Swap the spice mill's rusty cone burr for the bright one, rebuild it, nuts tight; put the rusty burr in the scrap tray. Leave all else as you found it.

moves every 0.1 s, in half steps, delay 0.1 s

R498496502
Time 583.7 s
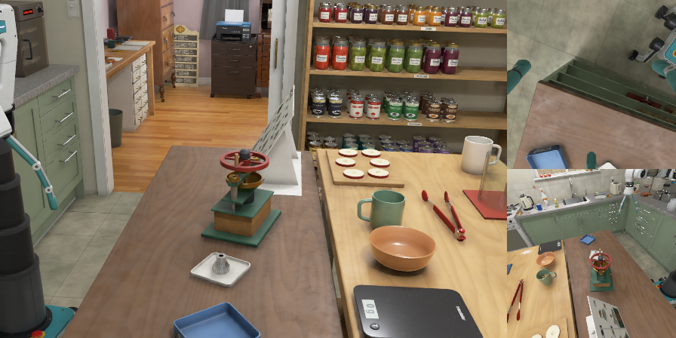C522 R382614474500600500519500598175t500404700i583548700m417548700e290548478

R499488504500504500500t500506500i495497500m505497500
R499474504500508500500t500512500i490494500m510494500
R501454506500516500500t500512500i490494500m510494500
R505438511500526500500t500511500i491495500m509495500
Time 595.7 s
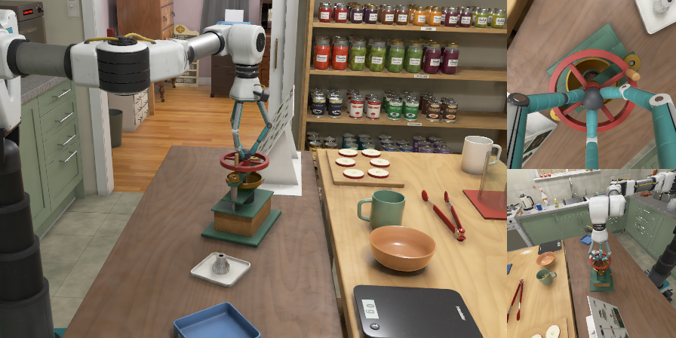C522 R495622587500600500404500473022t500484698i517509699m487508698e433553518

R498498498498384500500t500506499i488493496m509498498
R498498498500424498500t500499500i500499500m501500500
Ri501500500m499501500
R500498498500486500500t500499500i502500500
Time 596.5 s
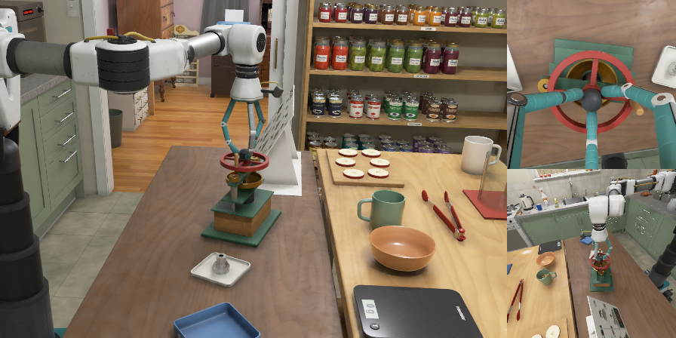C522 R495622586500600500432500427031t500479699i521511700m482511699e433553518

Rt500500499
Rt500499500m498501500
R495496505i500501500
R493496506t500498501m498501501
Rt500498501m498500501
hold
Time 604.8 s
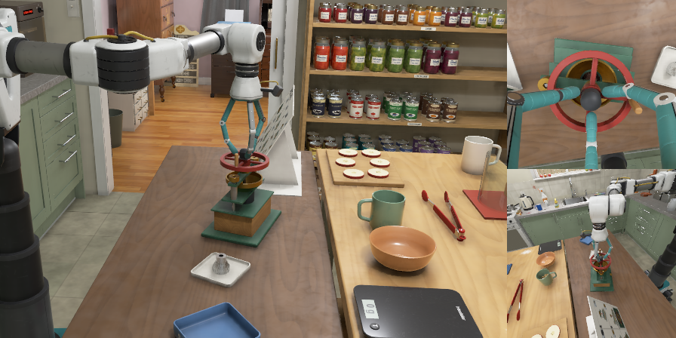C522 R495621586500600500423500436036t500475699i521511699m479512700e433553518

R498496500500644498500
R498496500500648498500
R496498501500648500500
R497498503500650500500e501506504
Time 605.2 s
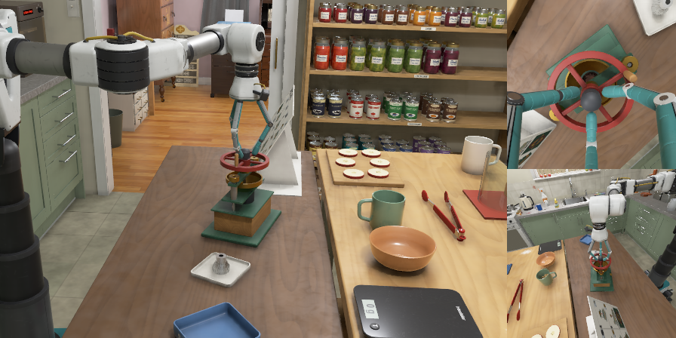C522 R495621586501600500401501514036t500475699i521511699m479512700e433553517

R498498502500650500500
R498496502500648500500e500498502
R497498503500648500500
R497498503500648500500
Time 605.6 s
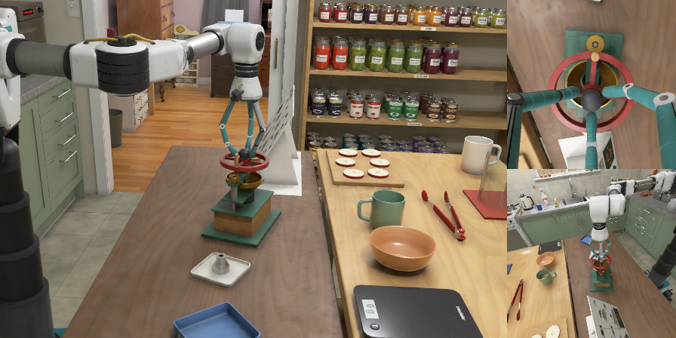C522 R495621586500600500446500584036t500475699i521511699m479512700e433553518

R498498502500650500500
R498498502500650500500e501506504
R498496500500650500500
R496496501500648500500e500500500
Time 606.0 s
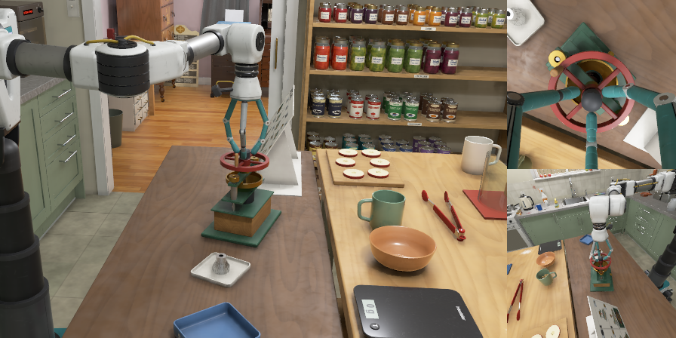C522 R495621586500600500530500595036t500475699i521511699m479512700e433554518

R497498503500648500500
R497498503500648500500
R497498503500648500500e500506502
R496498501500650500500
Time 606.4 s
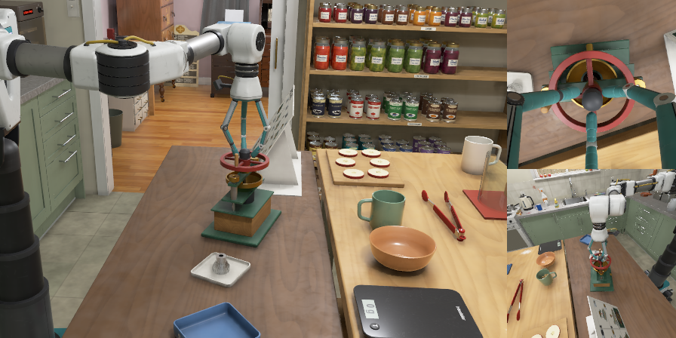C522 R495621586500600500596500528036t500475699i521511699m479512700e433555518

R496498501500650500500
R496498501500650500500e500504500
R498498502500648498500t500502501i498500501m503498500
R498496502500648498500t500504501i497499501m505497500
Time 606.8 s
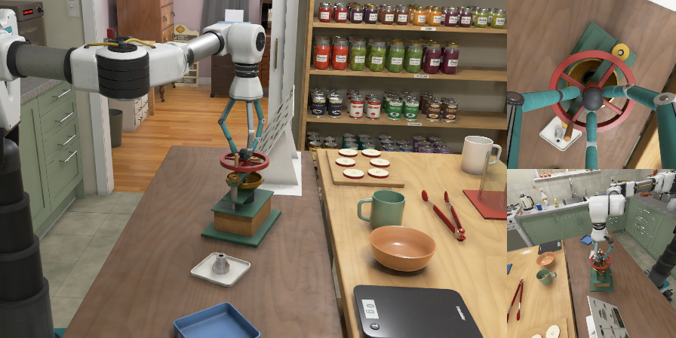C522 R495621586500600500589500454036t500475699i521511699m479512700e433556518

R498498502500648498500t500505500i496498500m505497500
R497498503500650500500t500502500i499499500m501499500e501508504
R497498503500640500500t500507498i493496498m507496498
R497496503500598500500t500512496i486492495m514492495
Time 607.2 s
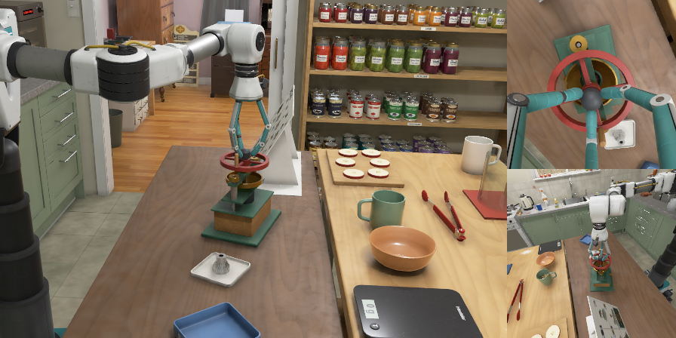C522 R495621586500600500522500403027t500480700i518510700m484509700e433557518

R496498501500542500500t500518494i478488492m521488492
R496496501500468500500i478490492
R496496501500410500500t500515495m519487492e500490498
R496496501500372500500
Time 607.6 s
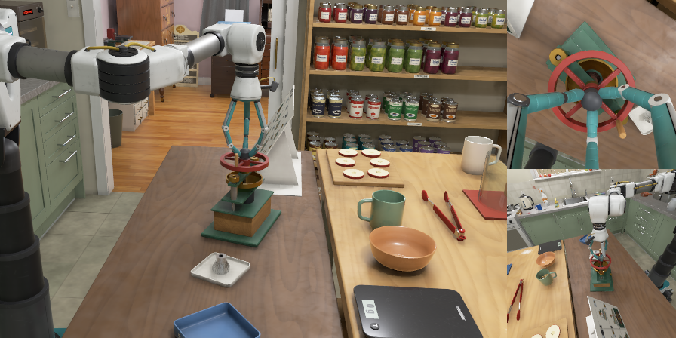C522 R495621586500600500513500401022t500482699i516508699m486509699e433557518

R496496501500356500500
R496496501500352500500
R496496501500352500500e500494500
R496496501500352500500
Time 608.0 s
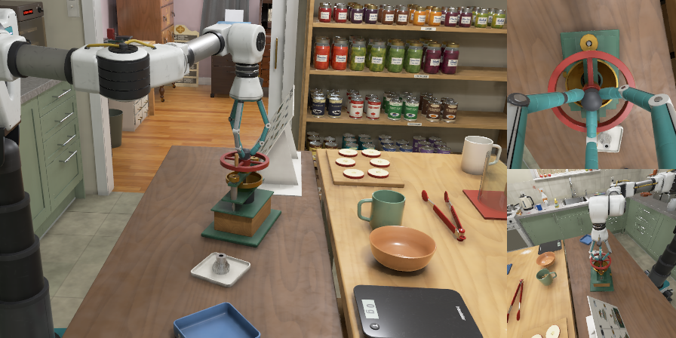C522 R495621586500600500583500444022t500483699i516509699m486509699e433556518

R496496501500352500500
R496496501500352500500e500494500
R496496501500352500500
R496496501500352500500
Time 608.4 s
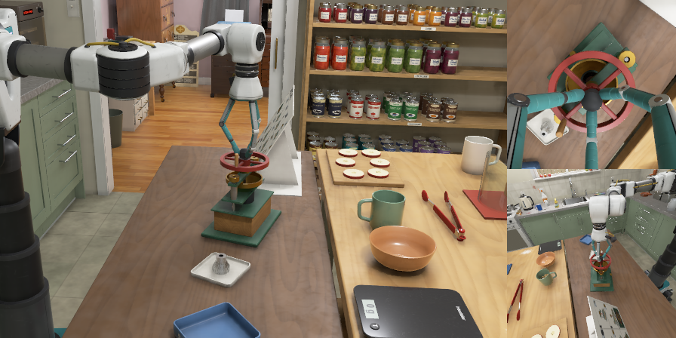C522 R495621586500600500597500526022t500483699i516509699m485509699e433555518

R496496501500352500500e500496500
R498496500500352500500
R498496500500352500500
R498496500500352500500e503494505
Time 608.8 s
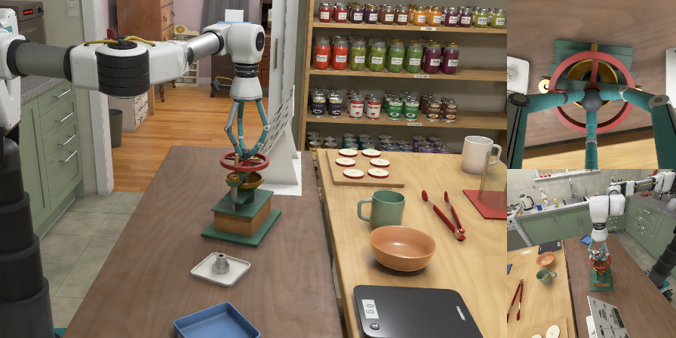C522 R495621586500600500543500590022t500483699i515509699m485509699e433554518

R496496501498352500500
R496496501498352500500
R497496503500350500500e501496504
R497496503500350500500
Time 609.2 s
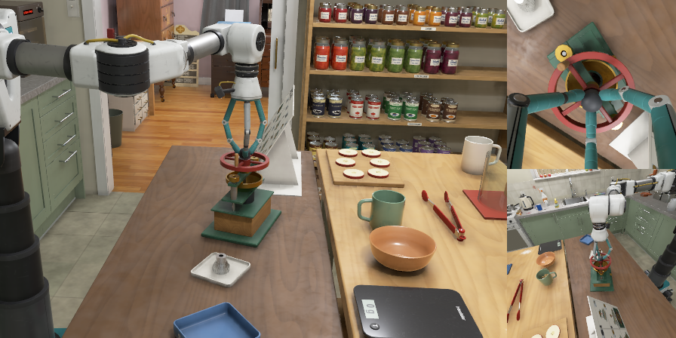C522 R495621586500600500469500595022t500483699i514510699m484508699e433554518

R497496503500352500500t500514496i481489492m522489491
R497496503500352498500e503494503
R497496503500352500500
R497496503500352500500t500513496i483491493m521491492
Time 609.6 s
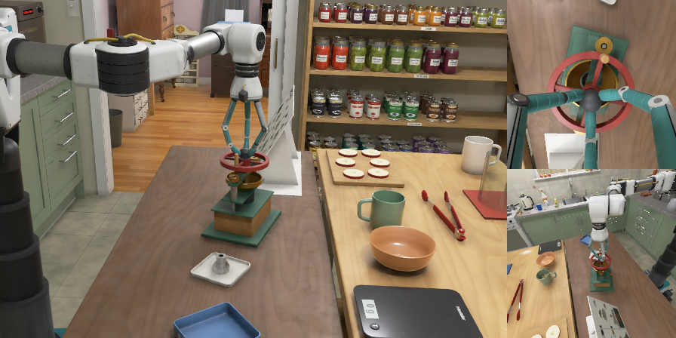C522 R495621586500600500404500528022t500482699i514509699m484508699e433553518

R497496503500352500500t500514495i481490492m523490491e500496502
R497496503500352500500
R496496501500358500500t500511497i486492495m518492494
R494496501500398500500t500504499i495497498m506497498
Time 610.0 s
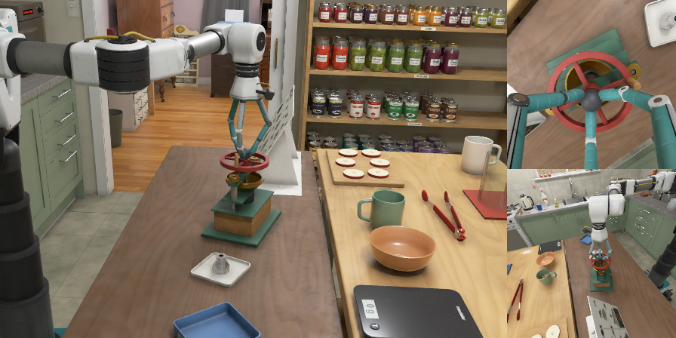C522 R495621586500600500416500446022t500482699i514509699m484508699e433552518

R494496501500442498500t500499500i500501500m499500500
Rt500499500i501501500m499501500
R497498503500492500500t500499500i501501500m498501500
R497498503t500499500i502501500m498502500
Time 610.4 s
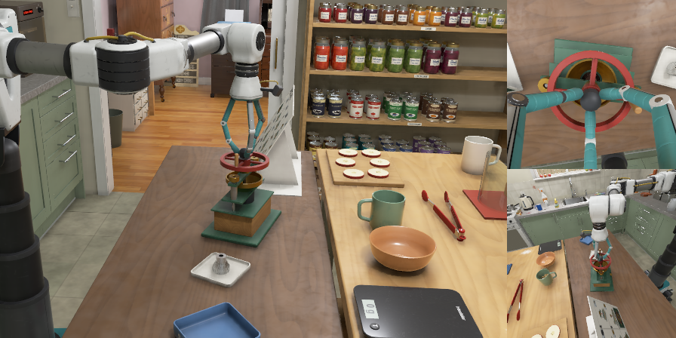C522 R495621586500600500432500426026t500479699i516510699m483508700e433552518

Rt500497500i503502500m497502500
hold
Rm498501500
R498498500500526498500i501501500m499501500
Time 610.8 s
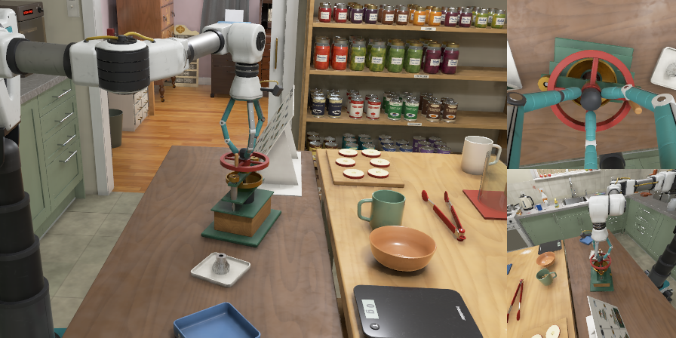C522 R495621586500600500433500426033t500476699i519512699m479511700e433552518

R498498502500574498500i501500500m499501500e500500500
R498498502500616500500i501500500m500501500
R497496503500640500500i501500500m500501500e500500502
R497498503500646500500
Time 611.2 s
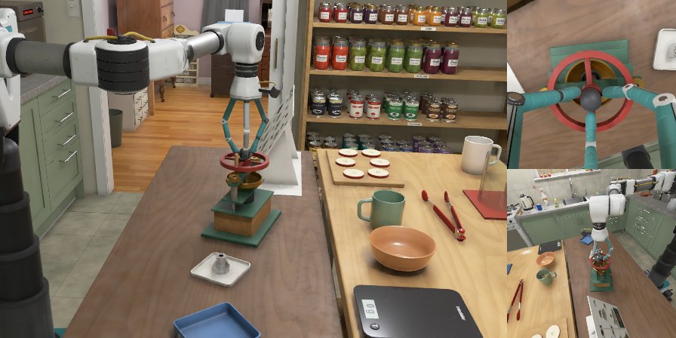C522 R495621586500600500404500471035t500476699i520512699m479512700e433553518

R496496501500650500500e503500503
R498496500500650500500t500499500
R498496500500650500500
R497498503500650500500e500502500
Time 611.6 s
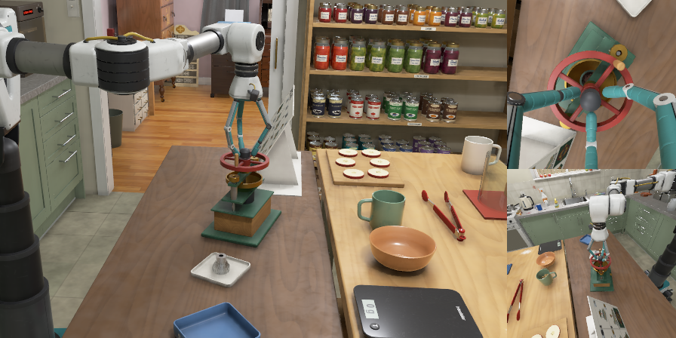C522 R495621586500600500411500545036t500476699i521512699m479512700e433553518

R497498503500650500500
R497498503500650500500
R498498502500650500500
R498498502500650500500e501504504
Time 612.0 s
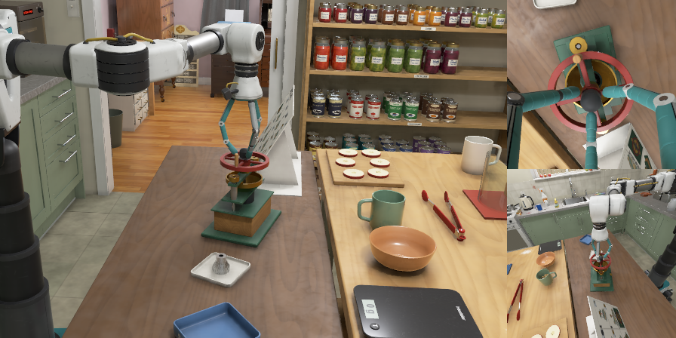C522 R495621586500600500489500599036t500475699i521512699m479512700e433554518

R498498502500650500500
R497496503500650500500
R497498503500650500500e500502502
R497498503500650500500
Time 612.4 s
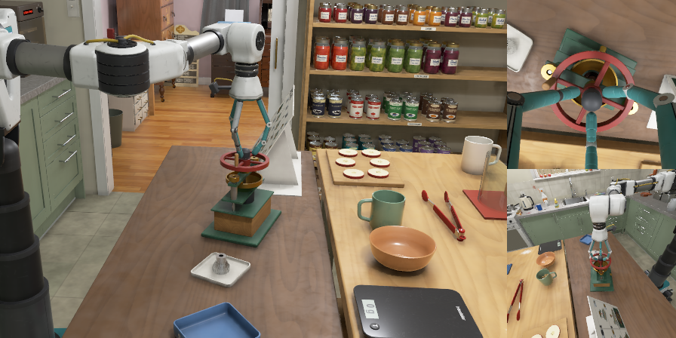C522 R495621586500600500561500579036t500475699i521512699m479512700e433554518

R496498501500650500500
R496496501500650500500
R496496501500650500500e500506502
R497498503500650500500t500505500i496497500m505497500
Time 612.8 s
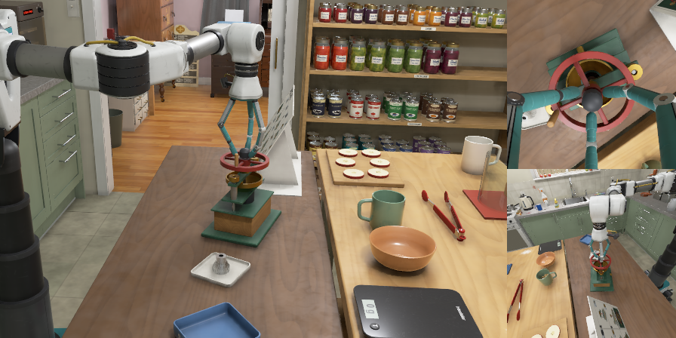C522 R495621586500600500600500504036t500475699i521512699m479512700e433555518

R497498503500650500500
R497500503500650500500t500505500i496498500m505497500e500506502
R498498502500652498500t500501499m502499499
R498496502500624498500t500505498i491496497m508496497
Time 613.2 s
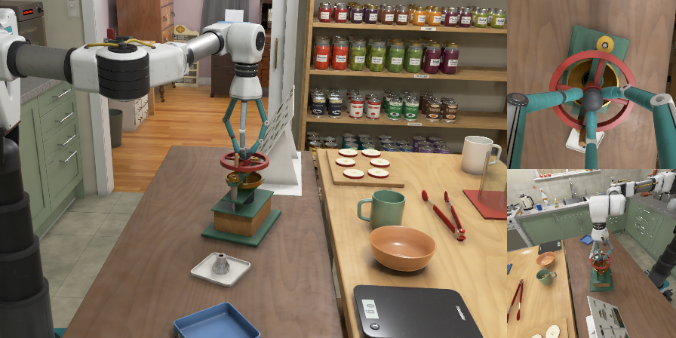C522 R495621586500600500567500426026t500481699i518510700m484509700e433556518

R497496503500574500500t500511496i483491494m515491494
R497496503500504500500t500515495i480488492m519487492
R497496503500436500500t500509497i488493495m511490495
R497496503500386500500e500494500
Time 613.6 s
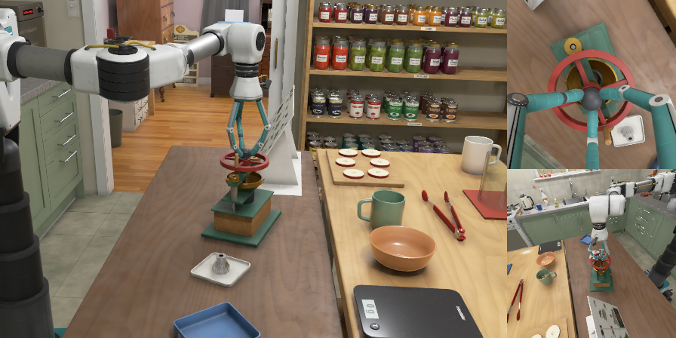C522 R495621586500600500537500407022t500482698i515509699m486509699e433557518

R495496503500362500500i489492496
R495494503500354500500t500510497i487490495m515491494
R495494503500352500500t500512496i485488494m517489493e500490498
R495494503500352500500t500513496i483487493m519488492
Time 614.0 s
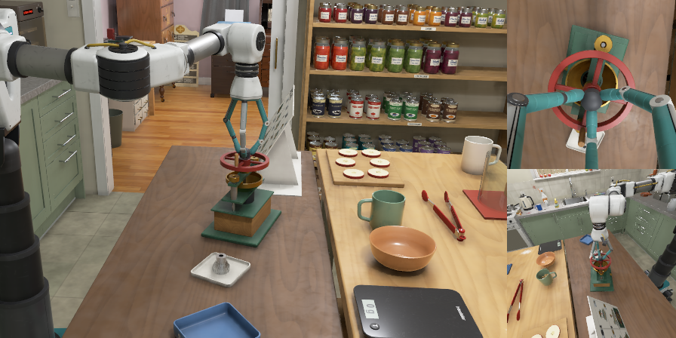C522 R495621586500600500591500460022t500483698i515510699m485509699e433556518

R495494503500352500500
R495494503500352500500i484487493
R494494501500352500500m519487492e502490502
R494494501500352500500
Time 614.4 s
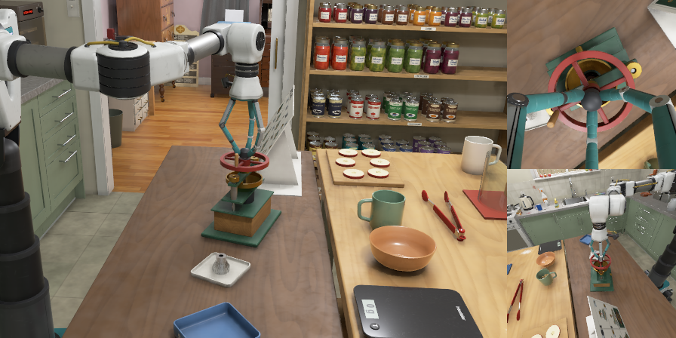C522 R495621586500600500590500543022t500483698i514510699m485509699e433555518

R494494501500352500500
R494494501498350500500
R494494501498350500500e501496504
R494492501498352500500i485486493
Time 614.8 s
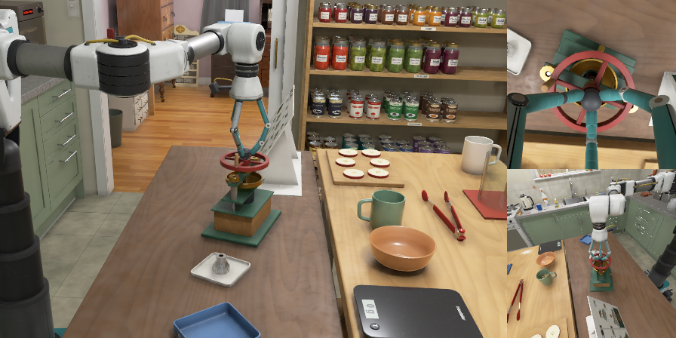C522 R495621586500600500514500599022t500483698i514510699m485509699e433554518

R496492501500352500500
R496492501500352500500e500496502
R496492499500352500500i486487494e500494500
R496492501500352500500e500492502
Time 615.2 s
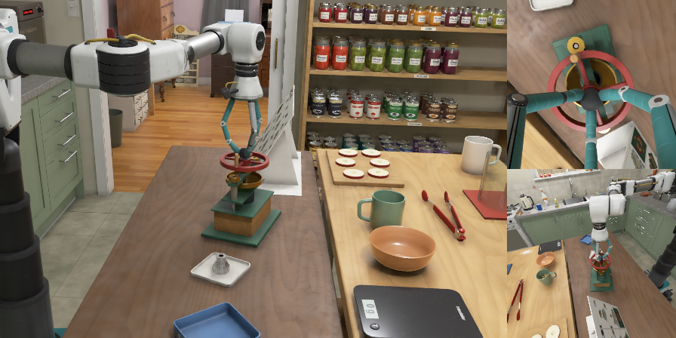C522 R495621587500600500442500582022t500482698i514509699m485508699e433553518

R496492501500352500500e500494502
R496494501500352500500e500494502
R498498500500352500500
R498498500500378498500m517488492
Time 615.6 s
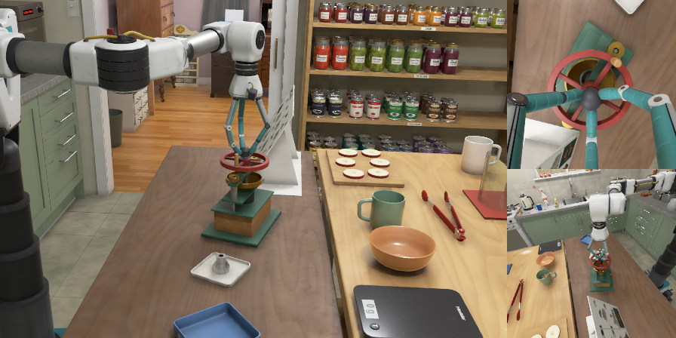C522 R495620586500600500400500509022t500481698i515508699m486508699e433552518

R498496500500424498500
hold
R498496502500490500500t500512497i488490495m513490495
Rt500509497i491492496m510491496
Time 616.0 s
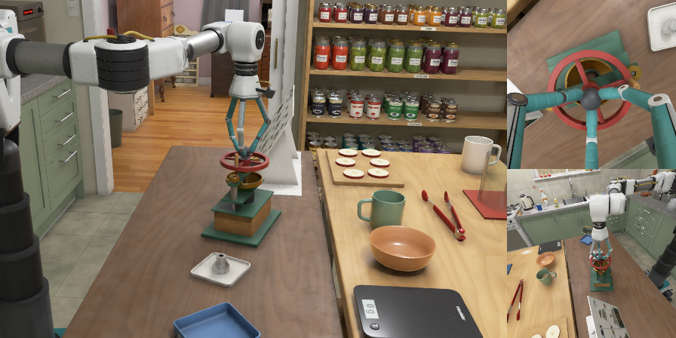C522 R495620586500600500406500466022t500481698i516508699m486508698e433552518

Rt500510497
R497494503m510491496
R497484503
R497468503
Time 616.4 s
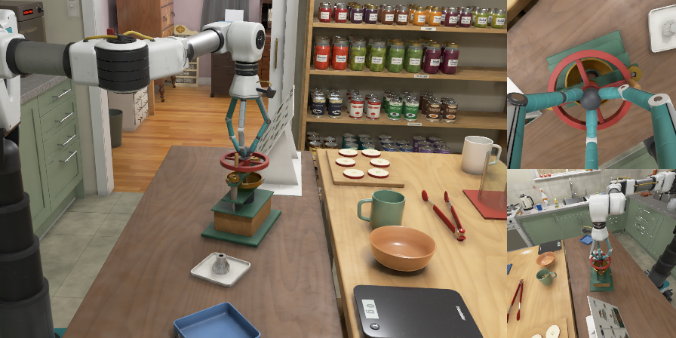C522 R495620586500600500406500466022t500481698i516508699m486508699e433552518

R497446503
R495428505
R489430517t500512497i489492496m510490495
R481444537t500513496i487491495m512488494e503470522
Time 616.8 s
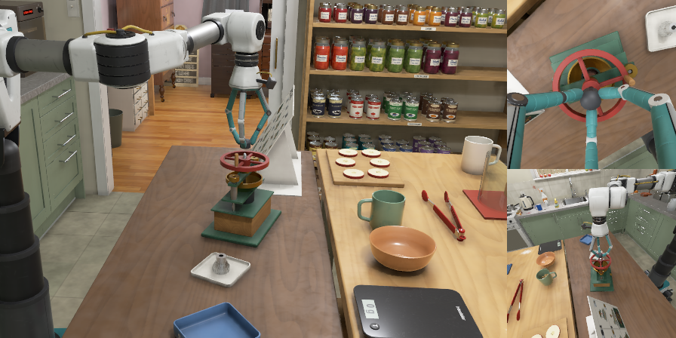C522 R494611587500600500406500466022t500481698i516508699m486508699e433547518

R466466569t500515495i485490494m514487493e507478540
R454484598t500516495i484489493m516487493e508488554
R442506619e511502571
R438526628e511514579
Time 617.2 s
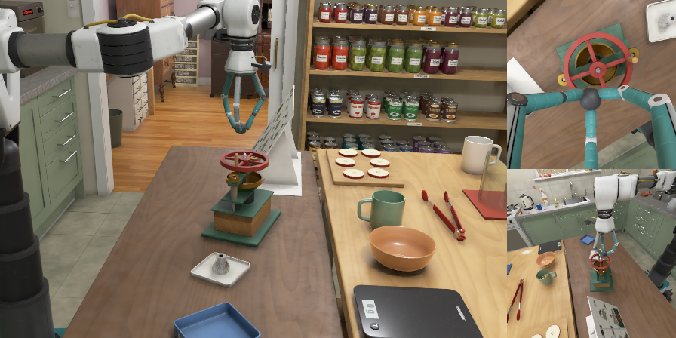C522 R488606601500600500406500466022t500481698i515508699m486508698e434544527

R439556624e508530576
R445582612
R453610592
R463624574
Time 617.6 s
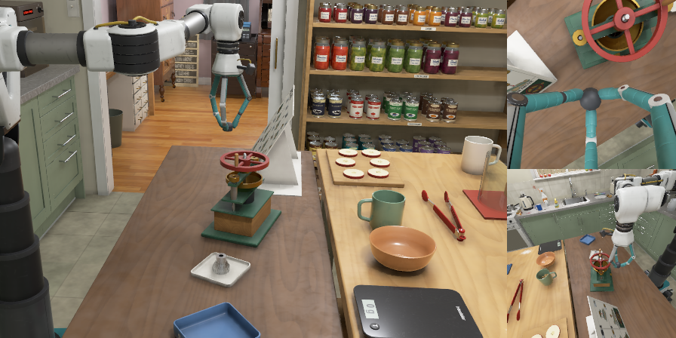C522 R479619620500600500406500466022t500481698i515508699m486508698e435551539

R471638555
R478644540e493572534
R482648529
R488648521
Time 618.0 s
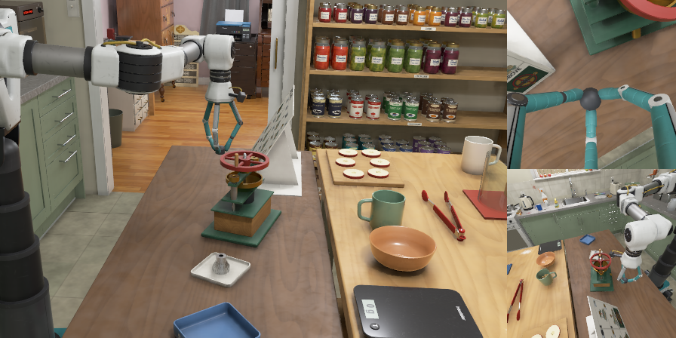C522 R475640627500600500406499466022t500481698i515508699m486508698e434563546

R491636514i486489494m515486493
R493618508
R495588503
R496560501
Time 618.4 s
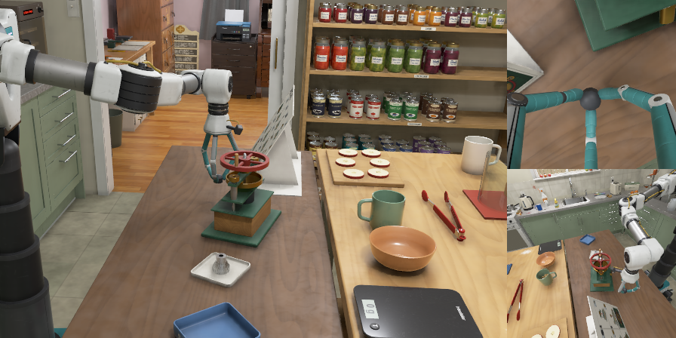C522 R474664630499600500406499466022t500481698i515508699m486507698e432575550

R498530500
hold
R498500502
hold
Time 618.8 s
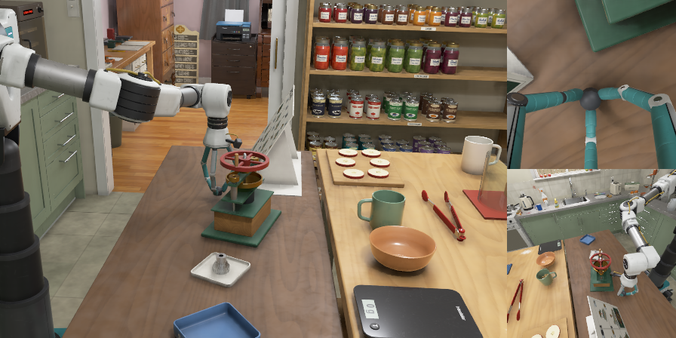C522 R474669630500600500406500466022t500481698i515508699m486507698e431577550

hold
R498506502
R498516502
R496520501
R496518501t500512496i490491496m512490495
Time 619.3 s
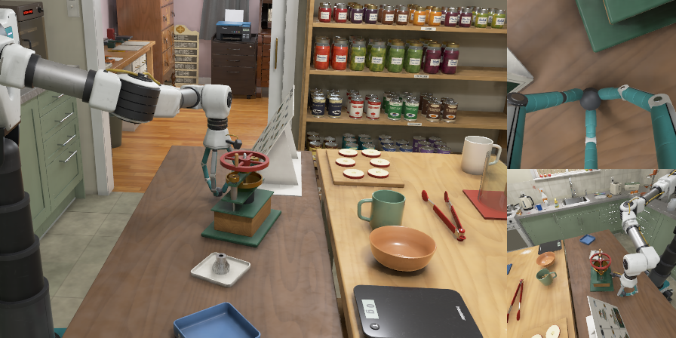C522 R474671630500600500406500466022t500481698i515508699m486507698e430578551

R496512501t500504499i497497499m504496499
R498506502t500499500i501500500m499500500
R498502502t500499500i501501500m499501500
Rt500499500i501501500m498501500
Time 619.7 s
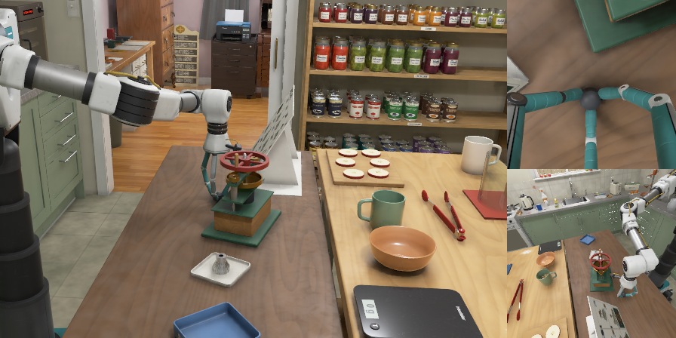C522 R474673630500600500406500466025t500479699i517508699m485508699e430579551

Rt500498500i502501500
Rt500497500i503501500m497501500
Ri503502500
Ri503502500m496503500
R498488500i502502500
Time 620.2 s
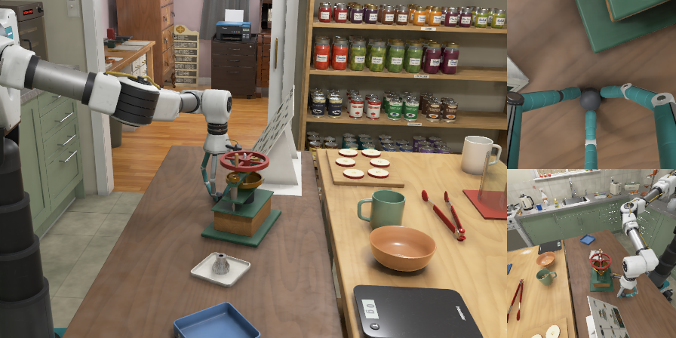C522 R474673630500600500406500466033t500476699i520510699m481510699e430580551

R498472500
R498450502t500494500i505504500m494504500e509470496
R497430503t500488501i510506501m490506501
R498416500t500484501i513508500m486508500
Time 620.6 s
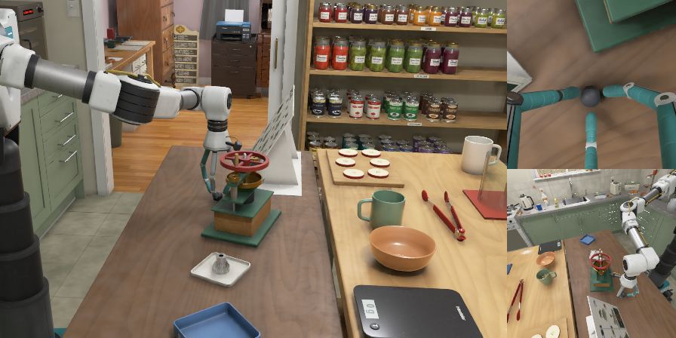C522 R474668630500600500406500466043t500472699i524514699m476514699e431576550

R498408500t500483500i515509500m485509500
R498404498t500484500i515509500m485509500
R500400498t500484500i515509500m485509500
R499402496498498500500t500484500i515509500m485509500
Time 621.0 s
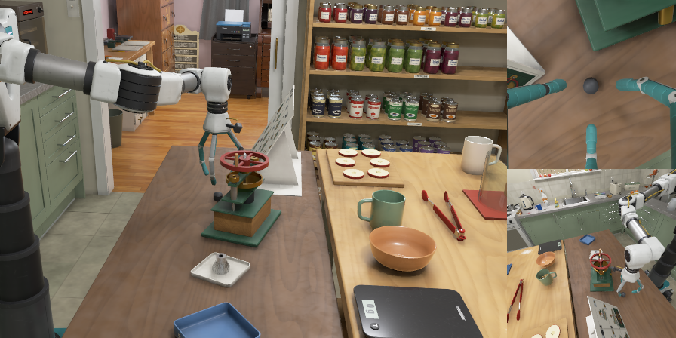C522 R474653629500600500406501466087t500450699i543525700m457525700e433568547

R502402491t500483500i515509500m485508500e508448490
R504402489t500483500i515508500m485508500e508446490
R507402484t500485500i513507500m487507500e507444486
R506406480
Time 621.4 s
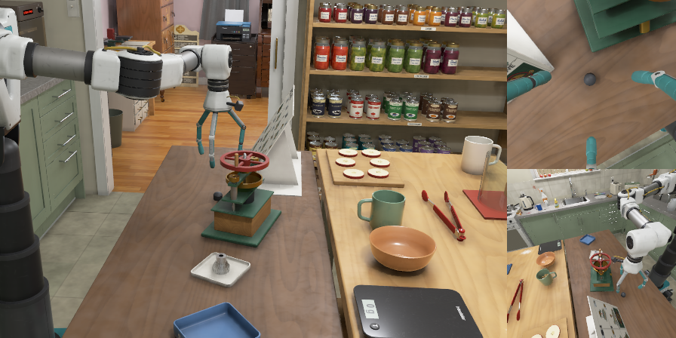C522 R475636628501600500406500465133t500427700i563536700m437536700e435559544

R509406476
R514410468
R518414459
R522422450
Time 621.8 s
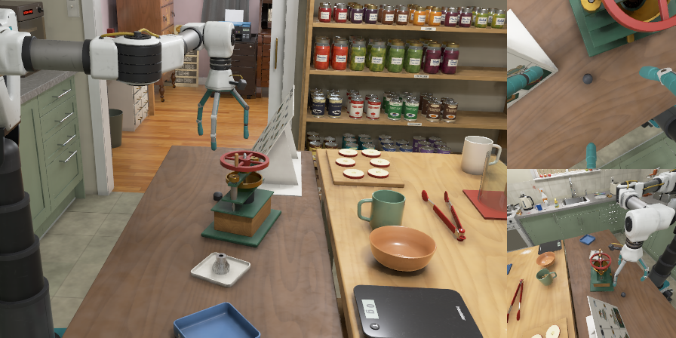C522 R477621623501600500406500465145t500421700i568539700m432539700e435551540

R526434439
R530448432
R534464423
R538478420e495486450
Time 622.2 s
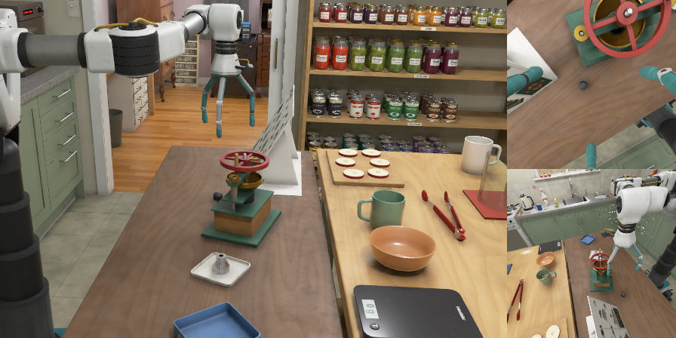C522 R482610612500600500406500465145t500421700i568539700m432539700e435547532

R539488416
R537494418
R534498423
R530498432
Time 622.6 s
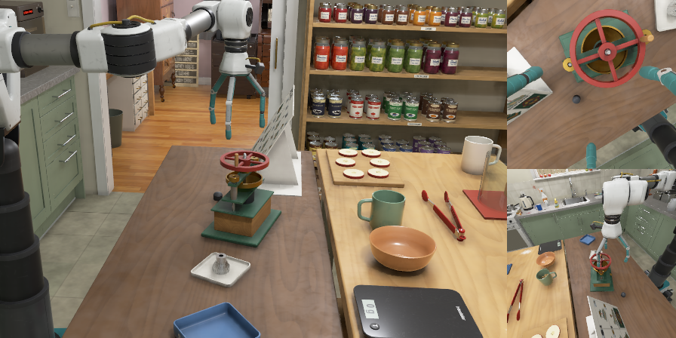C522 R489609598500600500406500465145t500421700i568539700m432539700e434546524

R526498443
R519502457
R514508470
R506512482
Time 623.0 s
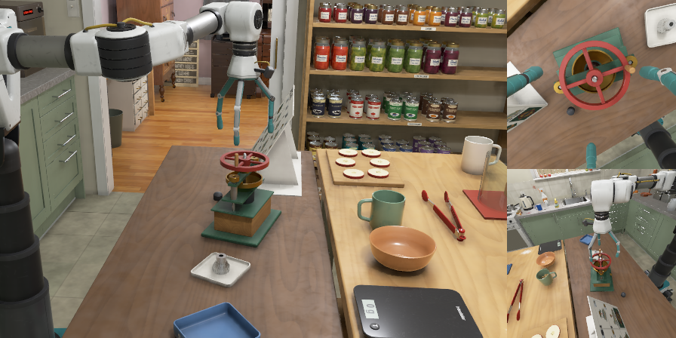C522 R494609588500600500406500465145t500421700i568539700m432539700e433547519

R502514491
R498510498
hold
R497500503
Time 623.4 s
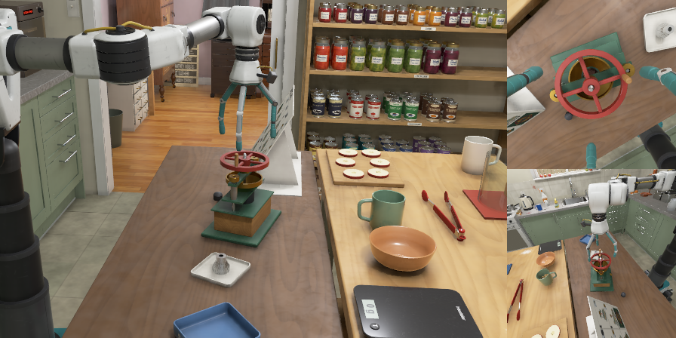C522 R495611586500600500406500465145t500421700i568539700m432539700e433548518

hold
hold
R498514502
R500534502
R500558502e500526500
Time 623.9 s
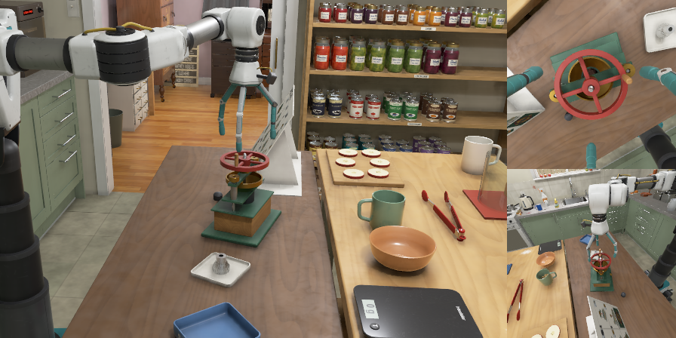C522 R495614586500600500406500465145t500421700i568539700m432539700e433549519

R498570502t500503500i499499500m502499500e500534500
R496564501t500508500i494497500m506497500e500528498
R497548503t500512500i491495500m510495500
R496528501t500511500i490495500m510495500
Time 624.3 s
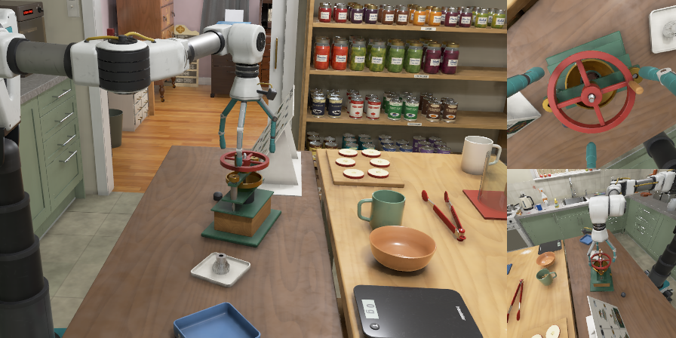C522 R495624586500600500406500465135t500427700i564537700m436537700e433554518

R498512502t500501500i497498500m503498500
Rt500505501i495497501m505496501
Rt500516501i482489501m518488501
Rt500527499i469482499m532481499
